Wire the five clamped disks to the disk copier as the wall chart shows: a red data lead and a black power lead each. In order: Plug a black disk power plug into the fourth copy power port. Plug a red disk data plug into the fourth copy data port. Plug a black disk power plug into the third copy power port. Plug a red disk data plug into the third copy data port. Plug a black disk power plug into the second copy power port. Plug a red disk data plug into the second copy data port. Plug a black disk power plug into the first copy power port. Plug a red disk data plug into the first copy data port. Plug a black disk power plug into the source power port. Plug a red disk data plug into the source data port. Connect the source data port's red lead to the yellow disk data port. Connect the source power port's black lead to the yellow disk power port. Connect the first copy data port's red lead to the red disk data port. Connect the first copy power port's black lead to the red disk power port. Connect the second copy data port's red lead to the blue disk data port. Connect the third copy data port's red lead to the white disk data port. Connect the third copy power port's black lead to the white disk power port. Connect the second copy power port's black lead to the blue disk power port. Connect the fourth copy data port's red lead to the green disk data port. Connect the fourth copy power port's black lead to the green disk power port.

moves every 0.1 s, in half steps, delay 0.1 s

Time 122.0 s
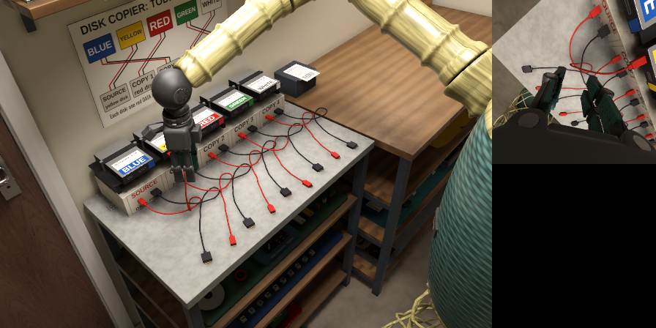C540 R454670450499600500492500600039e549576513

R515532436500404500500e472538494
R514534438500404500500e471538492
R514536438500404500500e470538488
R511540442502406499500e469538487
R509542442502410499500e468538485
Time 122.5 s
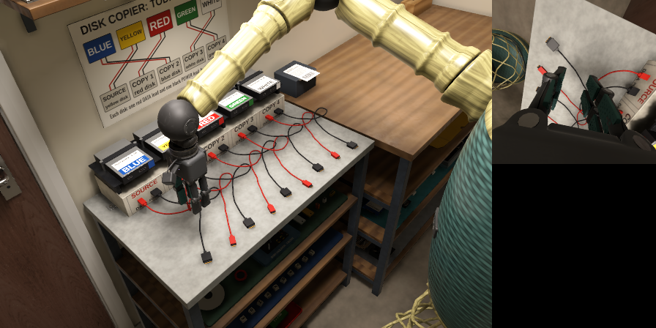C540 R458680433500600500415500553039e541586510

R508542445500416500500e467540483
R508544450501422502500e469538482
R507542458501434502500e474534484
R505538468500450500500e480528488
R503532480500470500500
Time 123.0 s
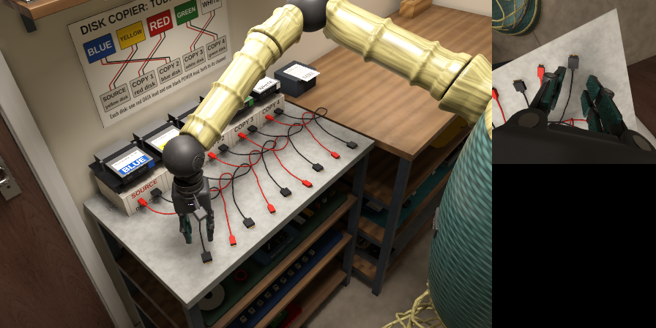C540 R460692419500600500401500483039e533596505

R501524487498486501500
R503516492
R501510497
R500506500
hold
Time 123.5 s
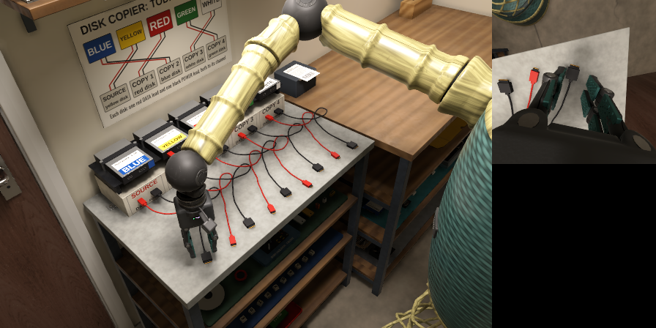C540 R460697417500600500404500473039e532598505

hold
hold
hold
R499500498
hold
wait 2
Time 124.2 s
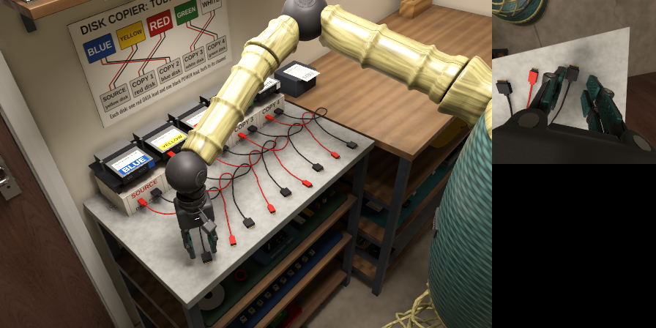C540 R460698417500600500404500473039e532598504

R502502510502498499496
R502506516502496499500
R503512514
R504520509e504514511
R501524504e501518508
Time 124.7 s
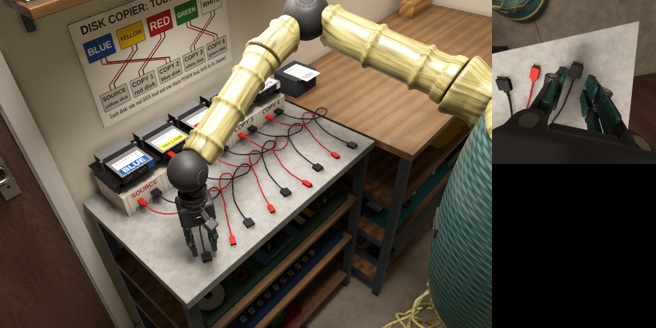C540 R461700420500600500404500472035e533600506

R500524500
R499520498
R499514498
R500508500
hold
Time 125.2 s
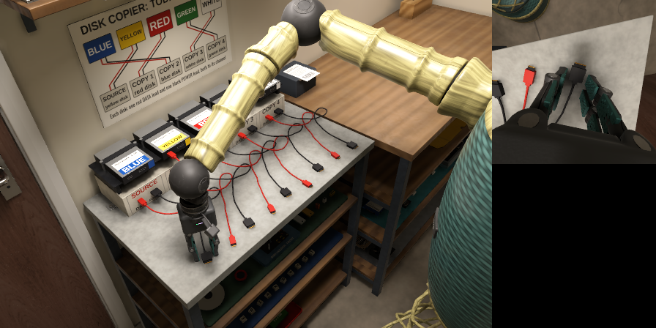C540 R461705420500600500404500472035e532602506

hold
R502498499500500500465
hold
R500500500
hold
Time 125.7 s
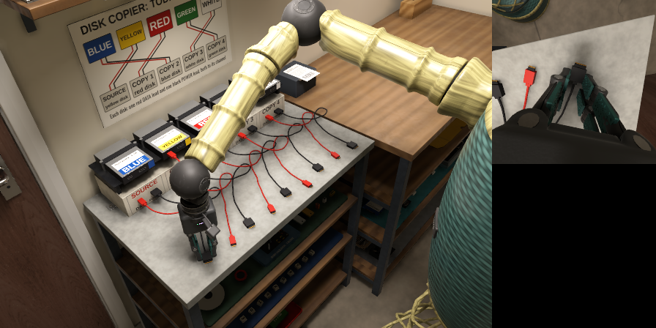C540 R461705420500600500404500472023e532602506

R499500498
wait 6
R502502499
hold
hold
hold
R500496500
R500490500
R501472502e510488509
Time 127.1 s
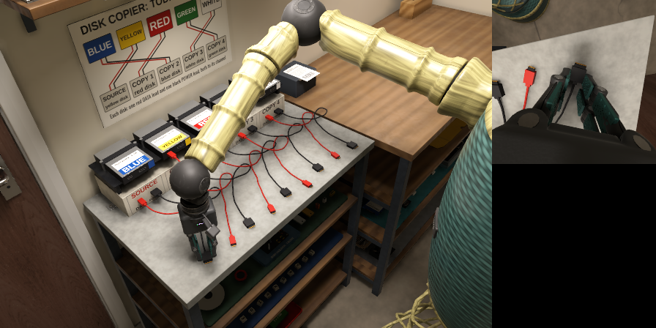C540 R461705420500600500404500472023e532601506

R501454504500504500500e512482508
R500438511500522500500e520466512
R500430517500546500500e523454510
R500428526500566500500e529450512
R501430534499578498500e530450512
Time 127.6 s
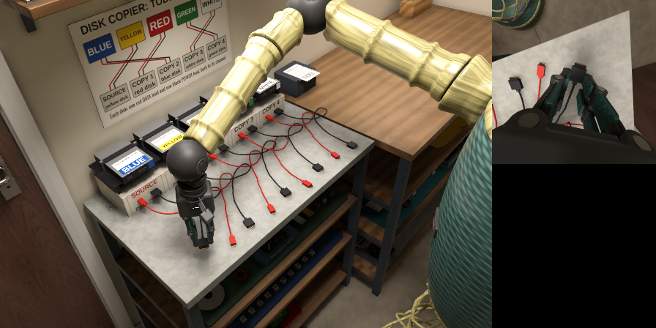C540 R461690423500600500400500496023e538592509

R501436545499586498500e536450516
R502444553499590498500e539452517
R502452559499592498500e540456519
R500458565499596498500e540460519
R498468570500596500500e539464517
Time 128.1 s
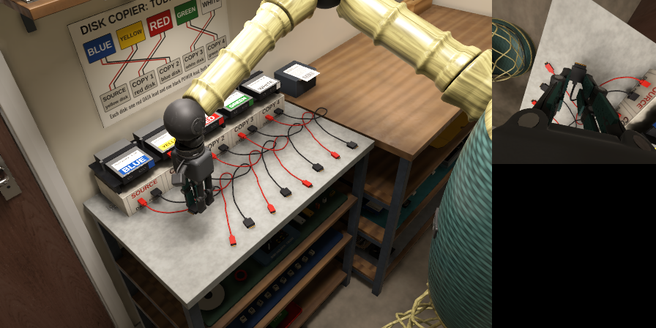C540 R461674437500600500432500573023e549579514

R497474572500596500500e538468515
R495482575499596498500e533472513
R494488576499594498500e530476510
R490496577502590499500e525482509
R487502576502588499500e518488508
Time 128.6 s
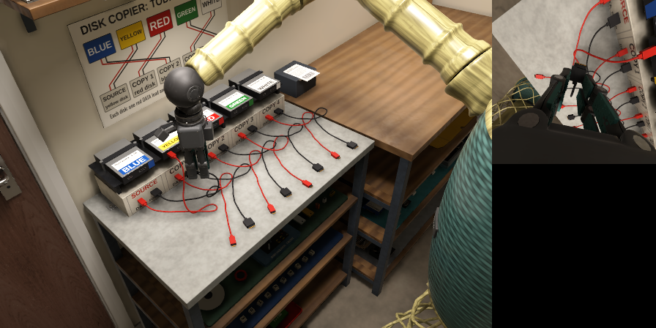C540 R460668458500600499517501599023e558572518

R486508572500580500500e513492506
R482514569500570500500e508496503
R482518559500546500500e500506504
R482518546500522500500e495512504
R483516533e493514503
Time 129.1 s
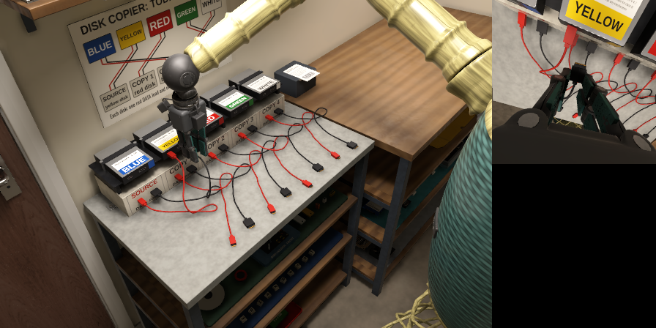C540 R455672477500600499571500571023e559573520

R485514521e492512501
R490508513503500501500e494508500
R494506507
R497502503
R498502501
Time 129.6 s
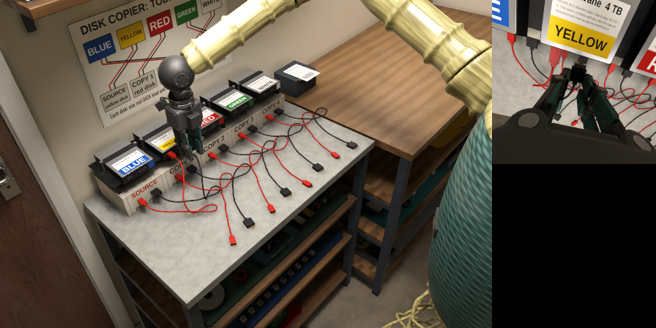C540 R452674481500600500572500569023e558575520

hold
R500500500
hold
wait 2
R496498501
R493498503501502497500
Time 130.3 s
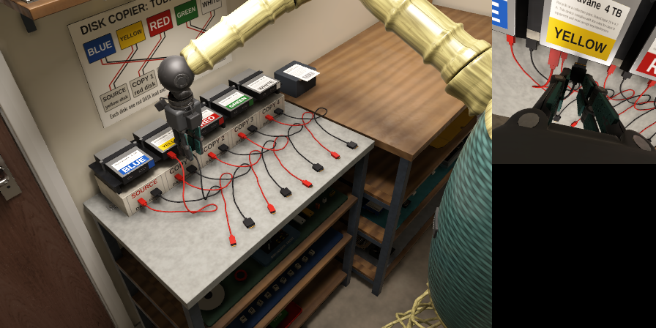C540 R452675482500600500572500570023e558575520

R491498504
R491500506
R492500507
R493498509
R489500511
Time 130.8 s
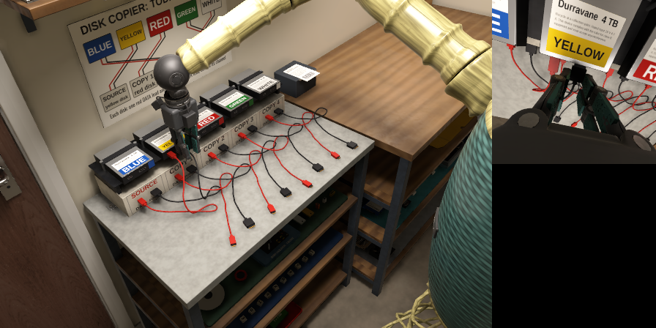C540 R450674483501600500572499569023e556576519

R486500514
R488500513
hold
R497500503
R500500500
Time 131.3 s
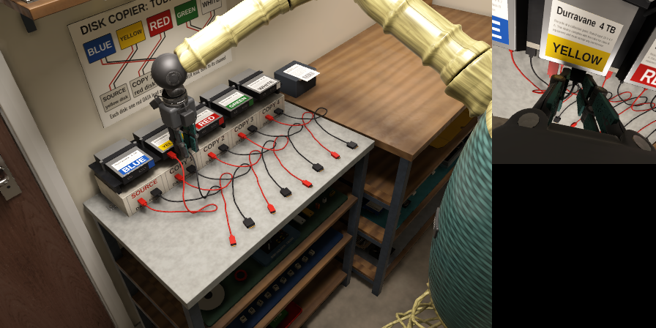C540 R449674484502600500572499569023e555576518

R502500499
hold
hold
R502500499500500500510
hold
hold
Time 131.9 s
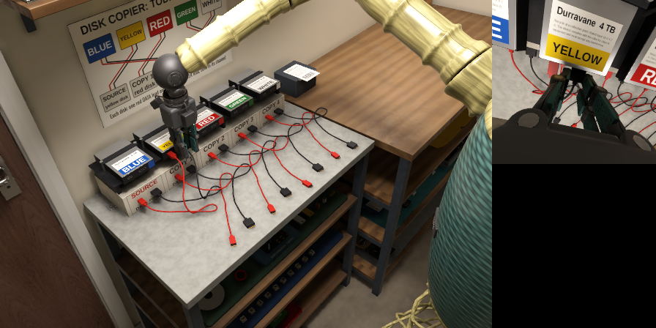C540 R449675484501600501572499569031e556576519

R499498498
hold
hold
hold
R499496498
R501488497
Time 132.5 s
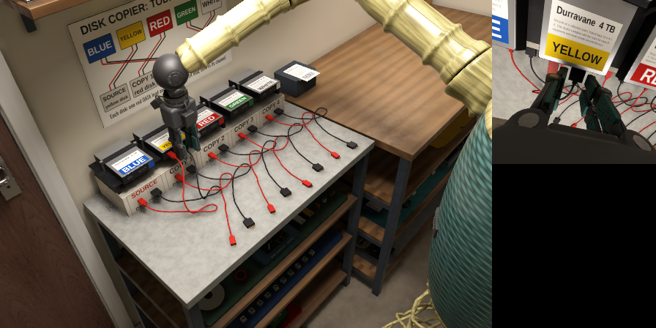C540 R449674484501600501572499569033e556575518

R507474491e509490501
R516462481502498499497e515482500
R528464463502490499500
R535474447500476500500
R540490439500450500500e514494507
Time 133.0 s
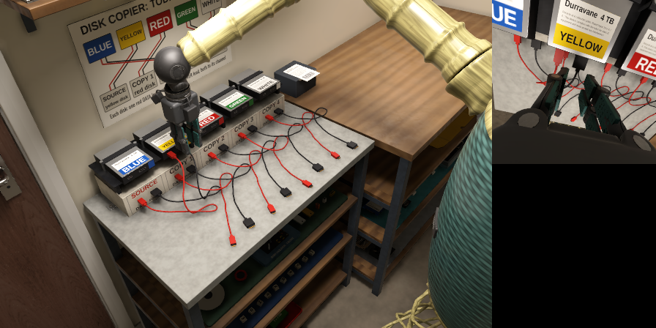C540 R454667478501600502568498573030e560570518

R539504435500426500500e510510513
R537516436500414500500e501518513
R536524434499406498500e496522512
R534528435499402498500e491528510
R533532437500400500500e488532509
